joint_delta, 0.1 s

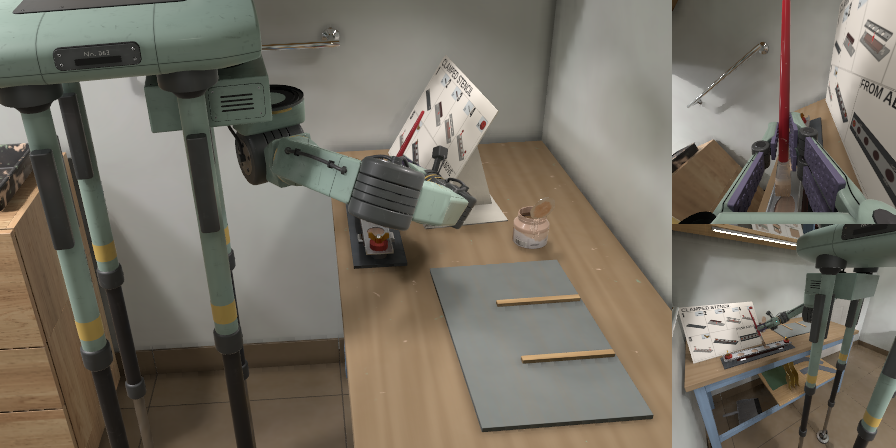R joints 72 101 -118 131 14 47 -95, 509 164 138, -20 98 -6, 84 14 -52, 12. Torso joints 613. Base. Camera 150 -1249 809, 13 86 -49, 98 -17 -4

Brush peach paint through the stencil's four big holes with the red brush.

R516497488519488494492488 B500500500
